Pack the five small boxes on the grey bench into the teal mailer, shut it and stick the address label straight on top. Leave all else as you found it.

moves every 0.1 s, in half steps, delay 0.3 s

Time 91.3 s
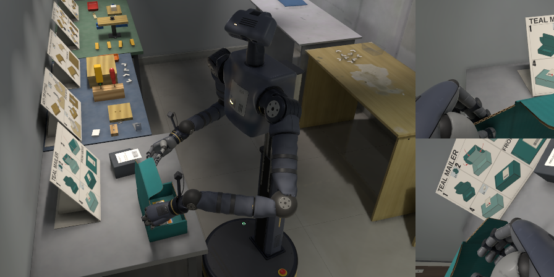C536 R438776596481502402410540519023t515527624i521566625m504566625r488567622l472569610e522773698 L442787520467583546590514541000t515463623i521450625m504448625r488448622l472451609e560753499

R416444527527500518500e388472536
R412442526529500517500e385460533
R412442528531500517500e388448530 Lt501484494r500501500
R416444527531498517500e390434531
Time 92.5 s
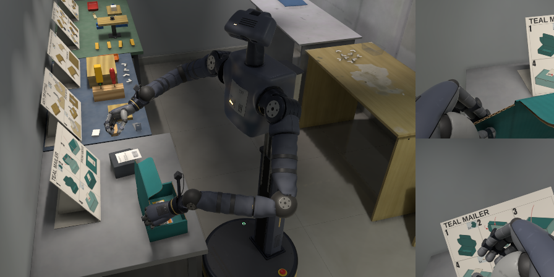C536 R397753611492558419400498508023t515528624i521566625m504566625r488567622l472569610e464736718 L442787521467583545590514541000t515462623i521450625m504448625r487448622l472451609e560753499

R530530494518472483500
R537536490518472485500
R542538488521474487500
R554540484523480494500
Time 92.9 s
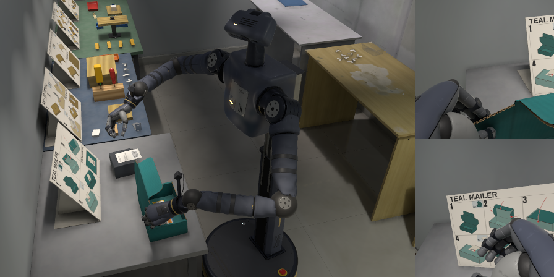C536 R402758611516568429401510488023t515528624i521566625m504566625r488567622l472569610e459729718 L442787521467583546590514541000t515462623i521450625m504448625r487448622l472451609e560753499

R564540482520488504500
R557530482514502516500
R546518486509512526500
R539510485504518530500
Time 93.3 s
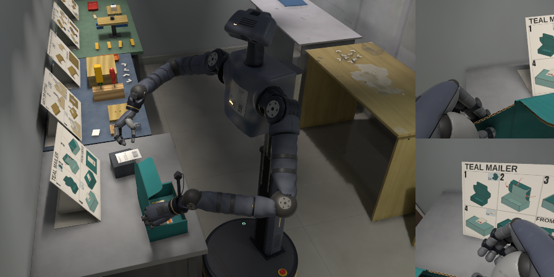C536 R415769608527579445404516476023t515528624i521566625m504566625r488567622l472569610e457731715 L442787521467583546590514541000t515462623i521450625m504448625r487448622l472451609e560753499

R535512484502520531500
R525518481500516525500
R514522480500510517500
R506514487501506508500
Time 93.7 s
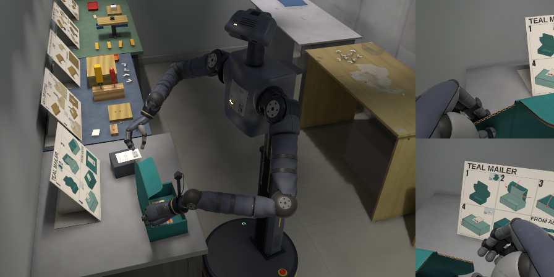C536 R422771605504584446401497488023t515528624i521566625m504566625r488567622l472569610e461739713 L442787521467583546590514540000t515462623i521450625m504448625r487448622l472451609e560753499

hold
hold
hold
hold
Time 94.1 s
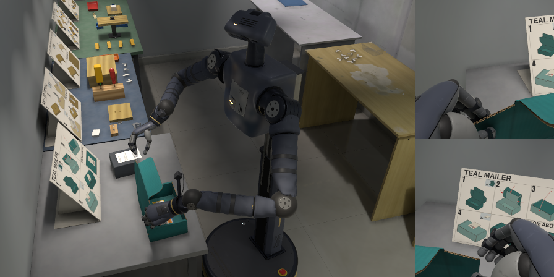C536 R424774602495584446401489493023t515528624i521566625m504566625r488567622l472569610e463746710 L442787521467583546590514541000t515462623i521450625m504448625r487448622l472451609e560753499

R493510492498496501500t500502500i500498500m500498500r500498500l500498500
R484520484498492501500t500504500m500499500
R482528479498492501500t500501500m500499500
R483534476498494501500t500504500i500498500m500499500r500496500l500496500
R487536475498496501500t500501500i500498500m500497500r500497500
R493532475t500504500m500499500
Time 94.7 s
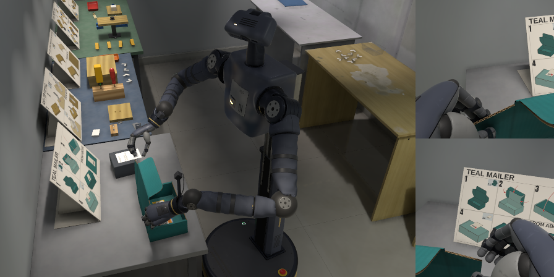C536 R421777600496583445401489490019t515530624i521564625m504565625r488565622l472567610e463747708 L442787521467583546590514541000t515462623i521450625m504448625r487448622l472451609e560753499

R497528480500498500500t500507498i500496499m500498499
R499524485t500500501i500499500m500498500
R499512492t500504499i500498500m500498500
R501504497t500497501i500501501m500499501
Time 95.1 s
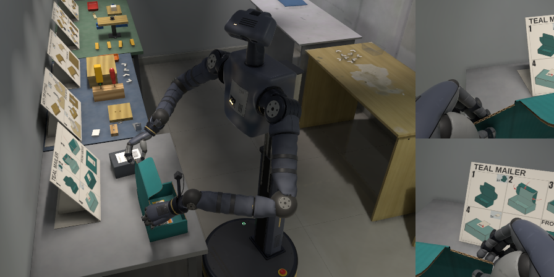C536 R419784594498583444402489487015t515533624i521562625m504563625r488562622l472564610e463752703 L442787521467583546590514541000t515462623i521450625m504448625r487448622l472451609e560753499

hold
Rt500501501i500497500m500497500r500496500l500495500
Ri500495500m500495500r500495500l500494500
Rt500504500i500495500m500495500r500495500l500494500
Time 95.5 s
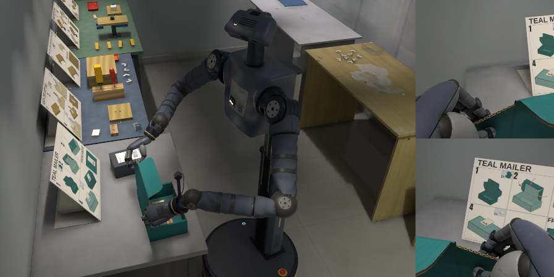C536 R419787593498583444402489486011t515535624i521561625m504561625r488562622l472564610e463753702 L442787521467583546590514541000t515462623i521450625m504448625r487448622l472451609e560753499

Rt500505500i500495500m500495500r500494500l500494500
Ri500494500m500495500r500499500l500495500
Rt500501500i500494500m500495500 Lt502485495i499511495r500502499
Rt500507497i500497498m500499498r500497499l501497500
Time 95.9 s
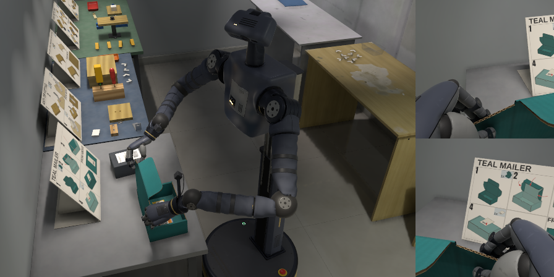C536 R419787593498583444402489486004t515537624i521556626m504556625r488558622l472557610e463753702 L442787521467583546590514541000t515462623i521450625m504448625r487448622l472451609e560753499

Rt501515494i499495496m500497497r500497499
Rt502521491i499493495m500496497r500497499
Rt502519493r500497499
Ri500491497m501495498
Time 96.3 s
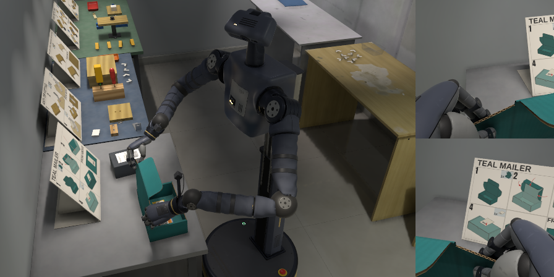C536 R419787593498583444402489486000t515538624i521552625m504554625r488556622l472552610e463753702 L442787521467583546590514541000t515463624i520450625m504449625r487448622l472451609e560753499

Rt502517493
Rr501496498
hold
hold
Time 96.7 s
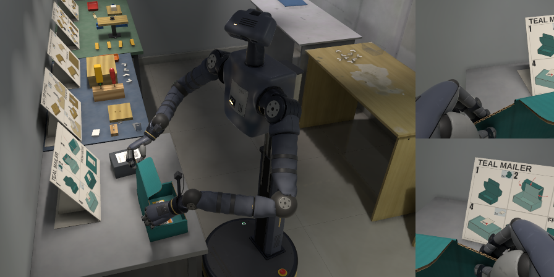C536 R419787593498583444402489486000t515540624i521553625m505554625r487555622l473551610e463753702 L442787521467583546590514541000t516462624i520450625m504449625r487448622l472451609e560753499

R505500502499512498500e504508494 L505502502502488499500
R510500503497522499500t502515494i499493497r500498499 L510502505504476499500t501487495i500510495m500502499r500501500
R515500501497530499500 L515502507504468499500
R517500500497534499500 L517502511504462499500t501488496i499509496
R519502500497536497500t502514495i500494498 L515502512504460499500i498507497r500502499
R520502497495536498500 L511502513504460499500
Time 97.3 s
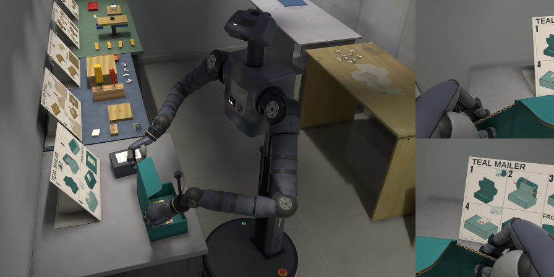C536 R421787593491582444401489500000t515540624i521552625m505554625r487556622l473551610e466757699 L444787521461582542583512554000t516463624i522450625m504448625r487447622l472451609e563758504

R521502493495536498500e526540451 L512502515506458498500i499508497
R522502490497536497500e525538445 L513504519506458500500
R523502486497536499500e528536440 L510504522504462501500t502489496
R524502483496536499500e529534435 L508502525504464501500
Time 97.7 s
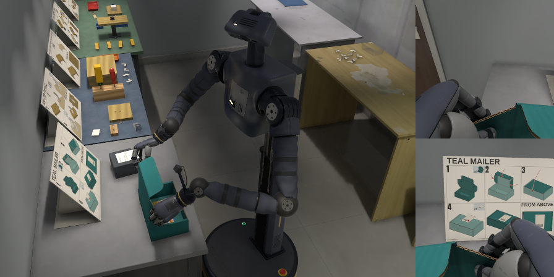C536 R423787593479581445403491524000t515540624i521552625m505555625r487557622l473551610e473766691 L446787523452581532566510574000t515463624i521450625m504448625r486446622l472451609e565769517

R524502479495532498500 L505502528504468501500
R523502475497526499500t502512495i499491496 L501504534504472501500
R522502471498518501500 L498504537503480503500t500490497i499511495r501502499e487516549
R521504469497512503500 L498506537500486506500i499510496e497512539
